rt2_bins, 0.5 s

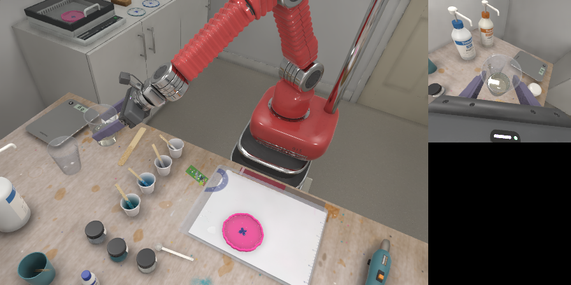R 605 -451 191, 35 -69 -64, -89 -45 0, 76. Camera 1065 101 843, -64 -26 -73, -44 89 7

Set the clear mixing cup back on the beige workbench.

0 103 60 102 129 128 117 110
